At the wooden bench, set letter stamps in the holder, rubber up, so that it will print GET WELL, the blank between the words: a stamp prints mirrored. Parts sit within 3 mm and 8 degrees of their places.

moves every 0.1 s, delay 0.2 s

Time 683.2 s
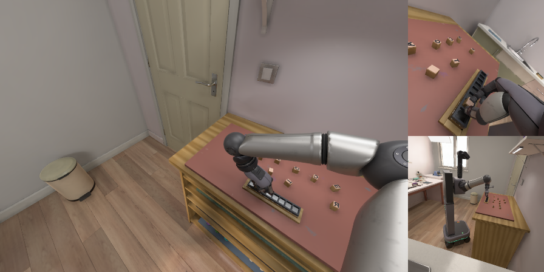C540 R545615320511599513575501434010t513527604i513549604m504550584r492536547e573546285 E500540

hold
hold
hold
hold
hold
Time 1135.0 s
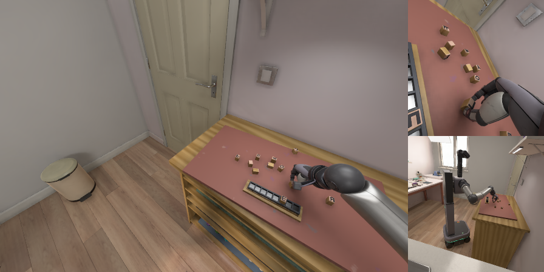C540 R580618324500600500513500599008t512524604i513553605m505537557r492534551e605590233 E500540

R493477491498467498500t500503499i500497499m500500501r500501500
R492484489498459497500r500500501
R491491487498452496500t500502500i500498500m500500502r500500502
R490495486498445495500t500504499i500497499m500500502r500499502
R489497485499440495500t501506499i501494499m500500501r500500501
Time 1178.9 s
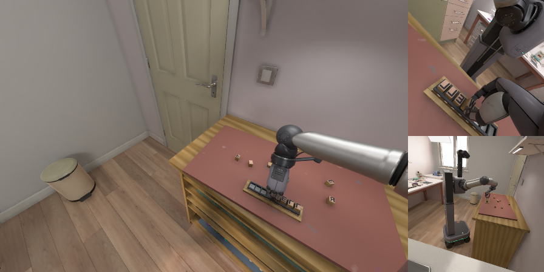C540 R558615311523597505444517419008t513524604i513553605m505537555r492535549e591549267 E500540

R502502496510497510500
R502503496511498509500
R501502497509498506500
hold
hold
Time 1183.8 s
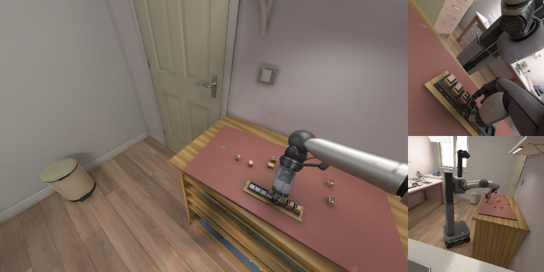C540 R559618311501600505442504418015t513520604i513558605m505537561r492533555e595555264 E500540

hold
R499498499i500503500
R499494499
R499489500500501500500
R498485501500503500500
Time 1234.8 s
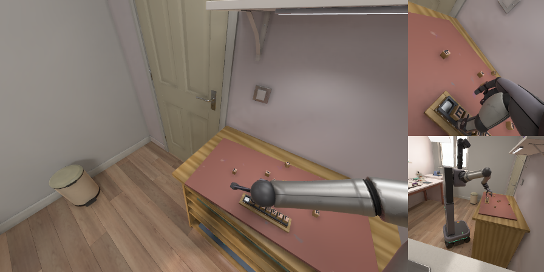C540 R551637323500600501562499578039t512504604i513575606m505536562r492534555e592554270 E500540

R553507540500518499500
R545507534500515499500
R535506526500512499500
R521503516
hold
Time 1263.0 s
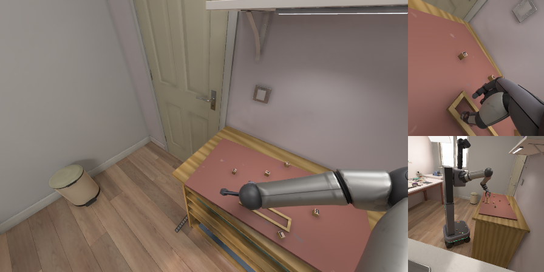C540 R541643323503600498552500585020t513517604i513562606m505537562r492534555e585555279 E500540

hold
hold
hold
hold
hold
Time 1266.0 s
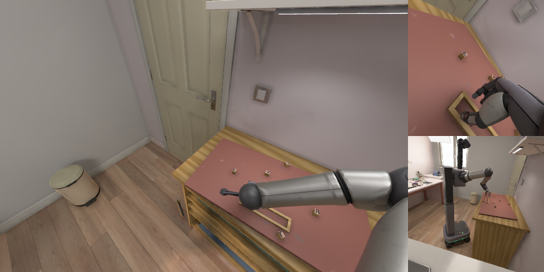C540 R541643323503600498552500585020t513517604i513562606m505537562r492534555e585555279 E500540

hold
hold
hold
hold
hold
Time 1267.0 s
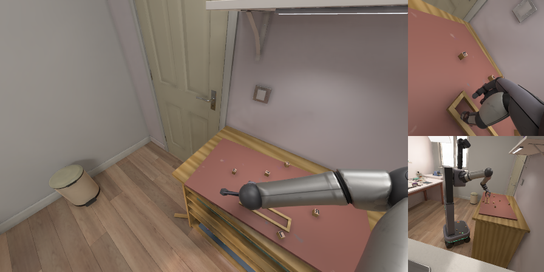C540 R542643323503600498552500585020t513516605i513562606m505537562r492534555e585555279 E500540

R531459499
R535453499
R535453499t500499500
R529460500
R522469500
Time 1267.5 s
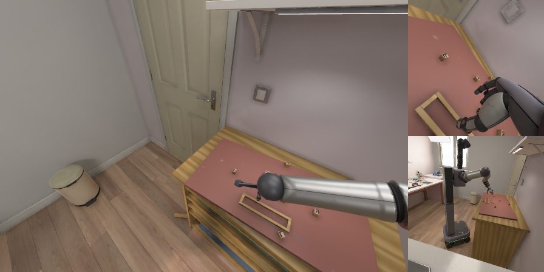C540 R553628323503600498552500585039t513504605i513575606m505537562r492534555e594553264 E500540

R513481500
hold
R501496500
hold
hold
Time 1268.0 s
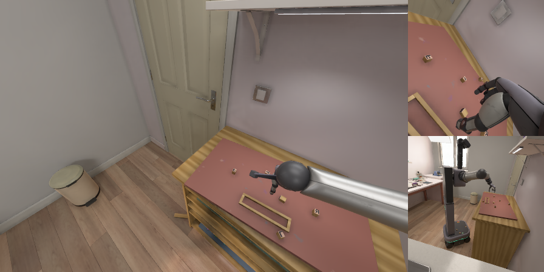C540 R561618323503600498552500586040t513504605i513575606m505537562r492534555e601558251 E500540

hold
E500508
E500532
E500564
E500589
E500596
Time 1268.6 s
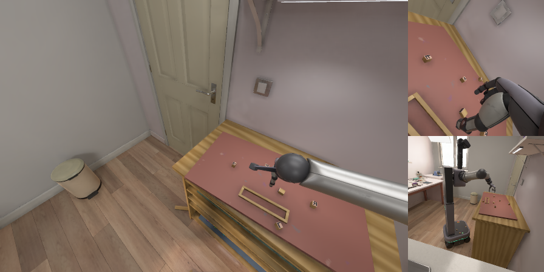C544 R561616323503600498552500585040t513504605i513575606m505537562r492534555e601556252 E500544

E500580
hold
hold
hold
hold
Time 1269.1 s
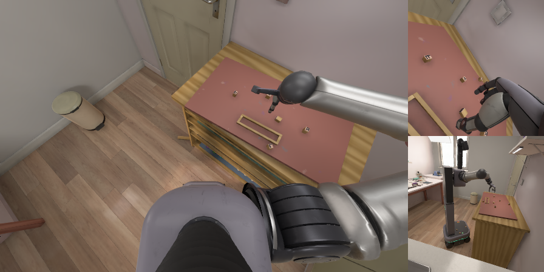C568 R561610329503600498552500586040t513504605i513575606m505537562r492534555e601549258 E500568

hold
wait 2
B499500500
B494500500
B485500500
B475500500
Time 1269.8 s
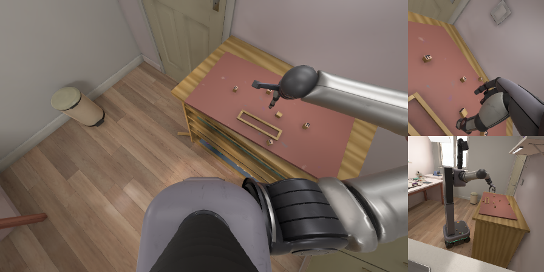C568 R561610329503600498552500586040t513504605i513575606m505537562r492534555e601549258 E500569

B465500500
B457500500
B450500499
B445500499
B440500500
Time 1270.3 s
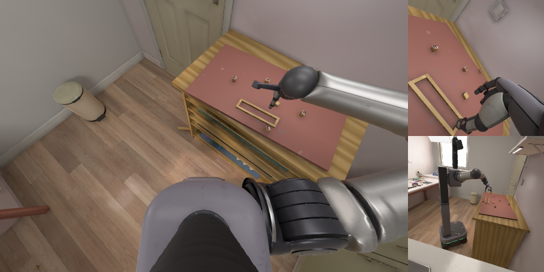C568 R561610329503600498552500586040t513504605i513575606m505537562r492534555e601549260 E500569

B436500500
B433500500
B432500499
B433500499
B435500500
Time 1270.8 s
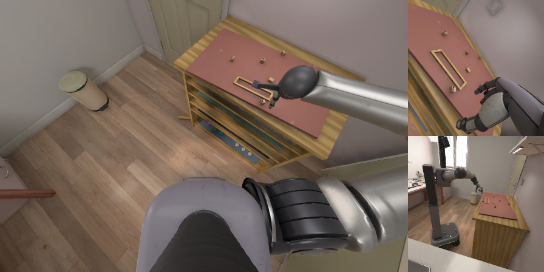C568 R561610329503600498552500586040t513504605i513575606m505537562r492534555e601549262 E500569

B438500500
B442500500
B448500499
B454500499
B462500500
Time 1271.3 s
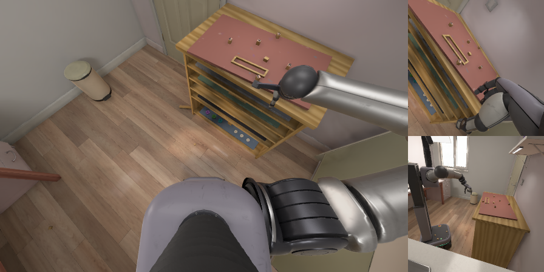C568 R561609330503600498552500586040t513504605i513575606m505537562r492534555e601549262 E500569

B471500500
B481500500
B490500500
hold
hold
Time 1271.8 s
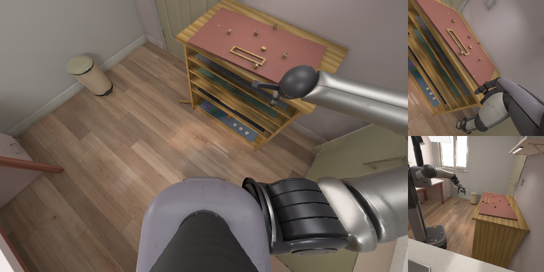C568 R561609330503600498552500586040t513504605i513575606m505537562r492534555e601549260 E500569

hold
hold
hold
E500499
E500482
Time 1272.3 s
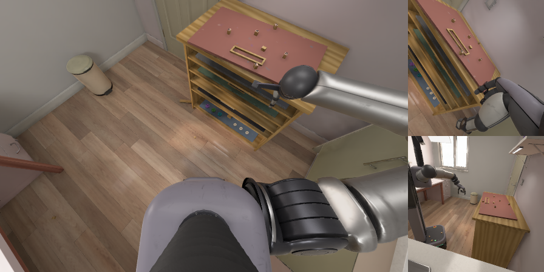C568 R561610329503600498552500586040t513504605i513575606m505537562r492534555e601549258 E500569

E500455
E500430
E500424
E500440
hold
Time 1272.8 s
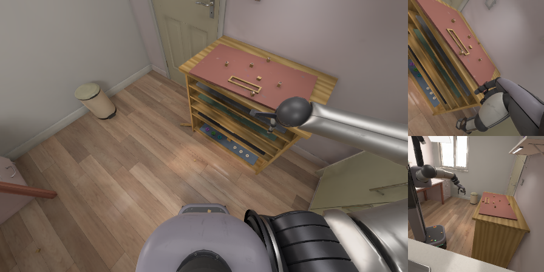C557 R561612326503600498552500586040t513504605i513575606m505537562r492534555e601552255 E500557

hold
hold
hold
hold
hold
hold
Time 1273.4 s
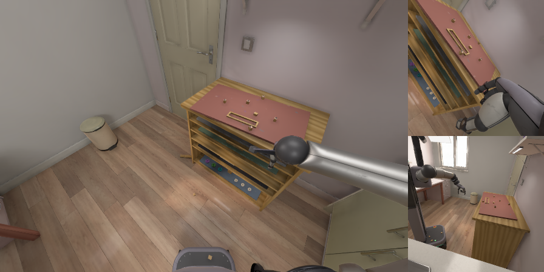C548 R561615324503600498552500585040t513504605i513575606m505537562r492534555e601555253 E500548

B502502500
B508508500
B515517501
B523525501
B529532502
B534538502
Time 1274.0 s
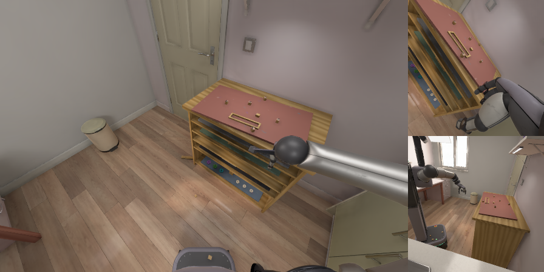C548 R560615324503600498552500585040t513504605i513575606m505537562r492534555e601555253 E500548

B538543502
B542546502
B543548503
B543548503
B542547502
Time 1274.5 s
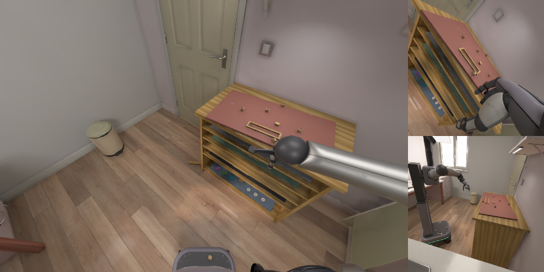C548 R561615324503600498552500586040t513504605i513575606m505537562r492534555e603555251 E500548

B540544502
B537541502
B532535502
B526528501
B519521501
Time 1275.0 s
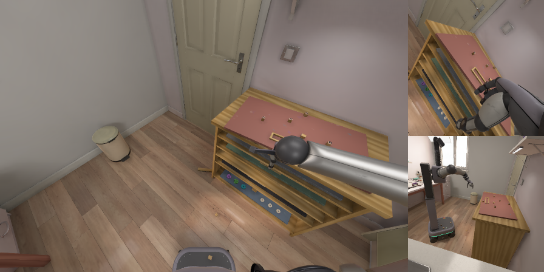C548 R561615324503600498552500586040t513504605i513575606m505537562r492534555e603555250 E500548

B511514501
hold
hold
hold
hold
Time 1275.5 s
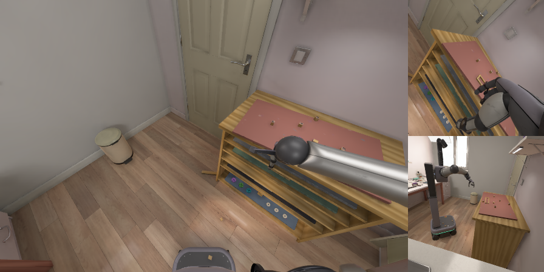C548 R561615324503600498552500585040t513504605i513575606m505537562r492534555e601555252 E500548

hold
hold
hold
hold
hold
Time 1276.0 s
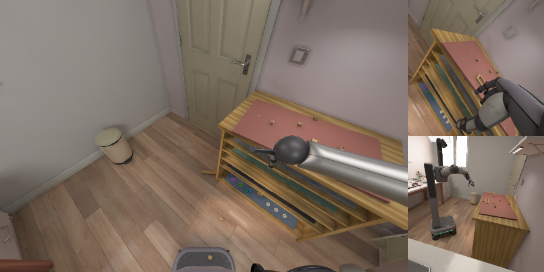C548 R561615324503600498552500585040t513504605i513575606m505537562r492534555e601555253 E500548

R499501500
R499505500e500506500
R499510500e500511500
R499515500e500517499
R499519500e500521499
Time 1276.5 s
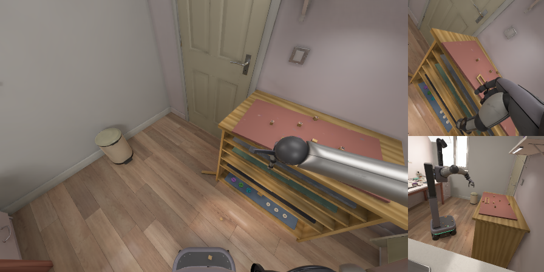C548 R561616324503600498552500585040t513504605i513575606m505537562r492534555e601555253 E500548

R499523500e500525500
R499527500e500526501
R499531500e500527501
R499532500e500528501
R499529500e500529500
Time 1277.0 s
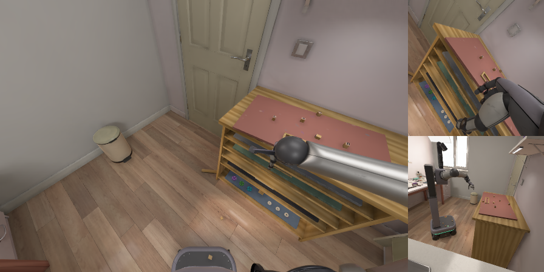C548 R561616324503600498552500585040t513504605i513575606m505537562r492534555e601554253 E500548

R499528500e500529500
R499527500e500529500
R499527500e500528500
R499527500e500528500
R499526499e500528499
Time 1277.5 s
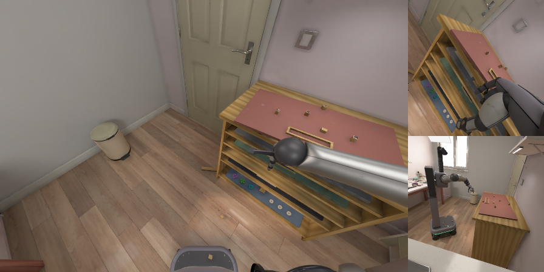C548 R561617324503600498552500585040t513504605i513575606m505537562r492534555e601554253 E500548

R499527499e500529499
R499527500e500529500
R499527500e500529500
R499527500e500529500
R499528500e500529500
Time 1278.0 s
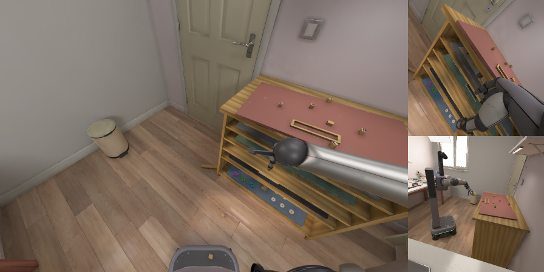C548 R561617324503600498552500585040t513504605i513575606m505537562r492534555e601554253 E500548

R499529500e500529500
R499528500e500529500
R499527500e500529500
R499527500e500529500
R499528500e500529500
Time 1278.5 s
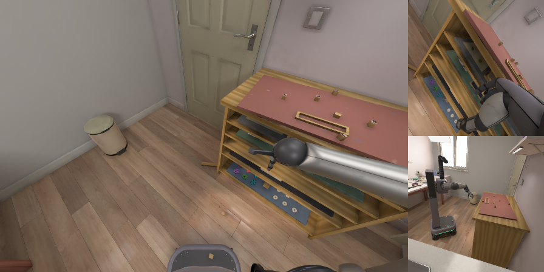C548 R561617324503600498552500585040t513504605i513575606m505537562r492534555e601554253 E500548

R499527500e500529499
R499528500e500529499
R499528500e500530500
R499529499e501530500
R499527500e501527500
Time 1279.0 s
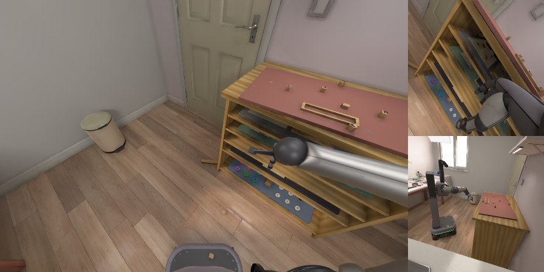C548 R561617324503600498552500585040t513504605i513575606m505537562r492534555e601554253 E500548

R499524500e500525499
R499525500e500526499
R499526500e500528499
R500527500e501529499
R500524500e501527499
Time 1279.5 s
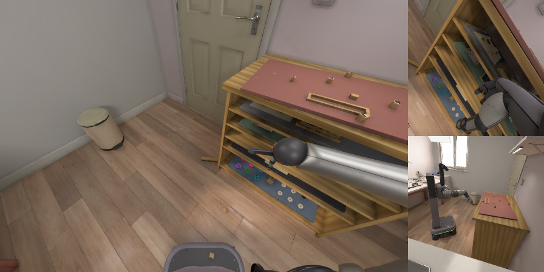C548 R561617324503600498552500585040t513504605i513575606m505537562r492534555e601554253 E500548

R499520500e501525498
R499515500e500521498
R499510500e500515499
hold
hold
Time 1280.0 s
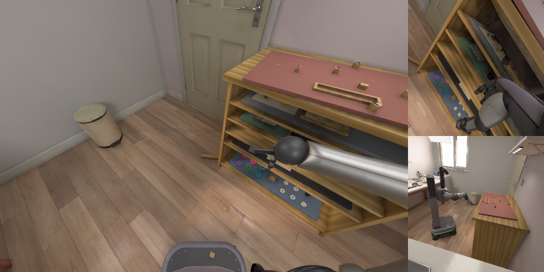C548 R561615324503600498552500586040t513504605i513575606m505537562r492534555e601554253 E500548

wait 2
R499502499
R499504499e500504500
R499508500e500508500
R499512500e500514500
R500517500e500519499
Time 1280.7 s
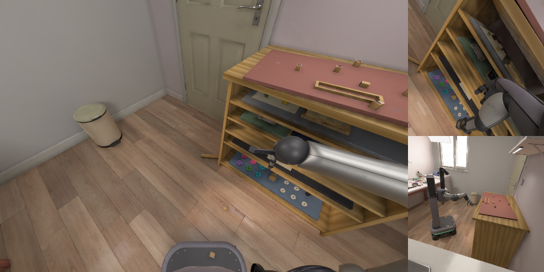C548 R561615324503600498552500585040t513504605i513575606m505537562r492534555e601555253 E500548

R500522500e500523499
R499526500e500527500
R499530500e500529501
R499534500e500529502
R499532500e500528501
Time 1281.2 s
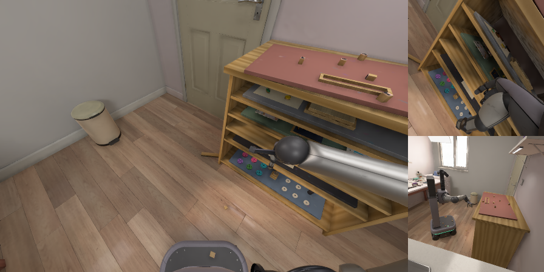C548 R561615324503600498552500585040t513504605i513575606m505537562r492534555e601555253 E500548

R499530500e500528500
R499528500e500529499
R500529500e500530500
R500529500e501529500
R500525500e500527500
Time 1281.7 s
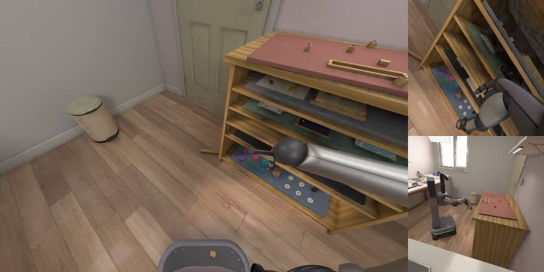C548 R561617324503600498552500585040t513504605i513575606m505537562r492534555e601555253 E500548

R499525500e500526500
R499524500e500527499
R499527500e500528499
R499528500e500529499
R500529500e500530500
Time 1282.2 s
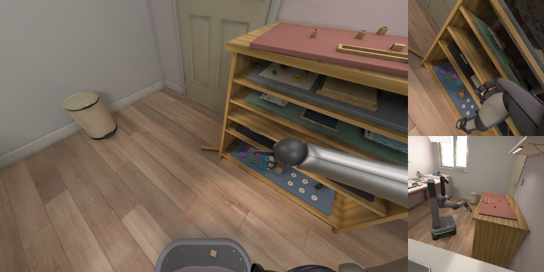C548 R561617324503600498552500585040t513504605i513575606m505537562r492534555e601555253 E500548

R500529500e500529500
R500527500e500529500
R499527500e500528500
R499528500e500529500
R499528499e500529500
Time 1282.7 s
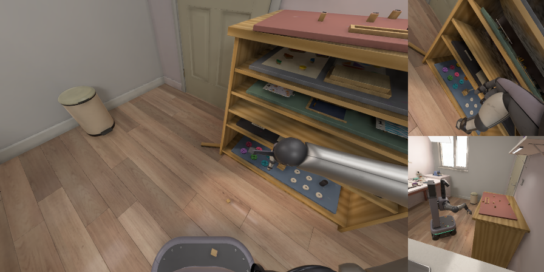C548 R561617324503600498552500585040t513504605i513575606m505537562r492534555e601555253 E500548

R500526500e500528499
R500527500e500528499
R500528500e500529500
R499528500e500529500
R499527500e500529500
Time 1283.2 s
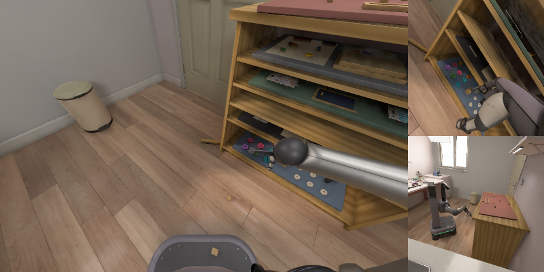C548 R561617324503600498552500585040t513504605i513575606m505537562r492534555e601555253 E500548

R499527500e500529500
R500528500e500529500
R500527500e500528500
R500527500e500527500
R499524500e500527499
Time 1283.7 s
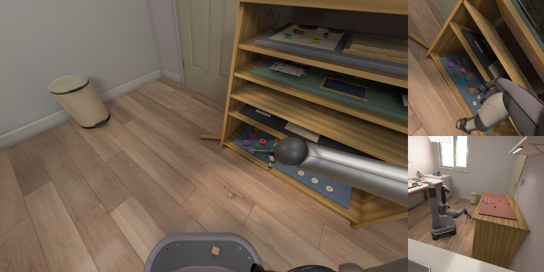C548 R561617324503600498552500585040t513504605i513575606m505537562r492534555e601555253 E500548

R499521500e500527498
R499516500e501523498
R500512500e500515499
Re501508499
hold
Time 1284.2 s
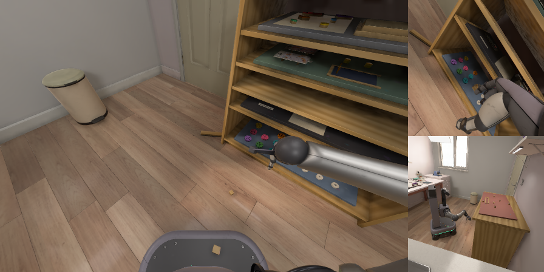C548 R561615324503600498552500586040t513504605i513575606m505537562r492534555e601555253 E500548

hold
R496507500499502499500t500501500
R493515500497504497500t500504500i500496500
R489526502495506495500
R485535503493508493500t500501500i500501500
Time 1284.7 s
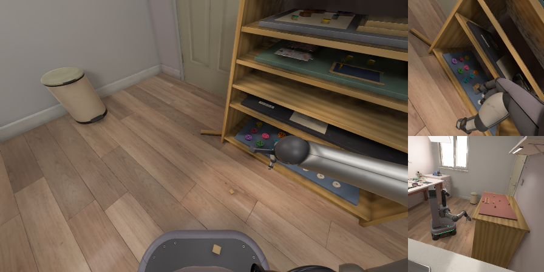C548 R561616324503600498552500585039t513504605i513575606m505537562r492534555e601554253 E500548

R480546504491510491500t500509500i500492500m500500499r500500499
R476556505490512490500t500501500i500499500m500500501r500500501e450499573
R473565506489513489500t500509499i500490499m500500499r500500499
R471572507489514489500t500497500i500502500m500500501r500500501
R470577508488514489500e433550566
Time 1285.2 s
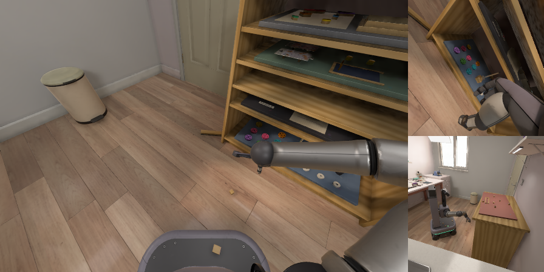C548 R555631325513598486563503578029t513511605i513568606m505537562r492534555e587546275 E500548

R469581509488514489500i500505500e432564555
R469583509489514489500e434574541
R470581509490513489500
R473576508491512490500
R476568508492511492500
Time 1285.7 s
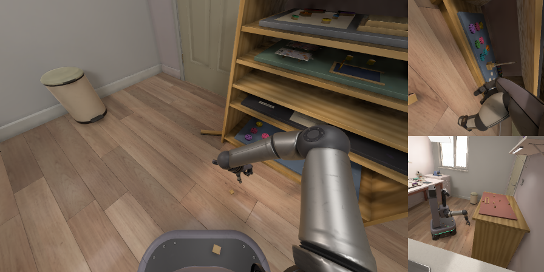C548 R544663329524591465578503562033t513508605i513570605m505537563r492534556e559567302 E500548

R481554507494508494500
R487539505496506496500
R493522503
R497510502
hold
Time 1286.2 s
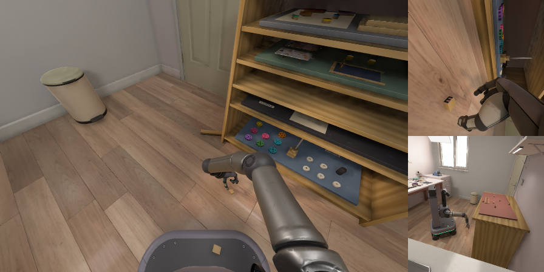C548 R534690331528582451587501550033t513508605i513571605m505537563r492534556e536596304 E500548

hold
hold
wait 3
R502499500
Re503502500
hold
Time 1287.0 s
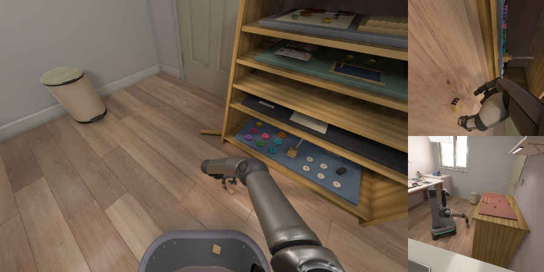C548 R533692331528582450587500549033t513508605i513571605m505537563r492534556e533600302 E500548

hold
hold
hold
R501507498t500509500i500492500
R502515496500499500500t500512500i500488500
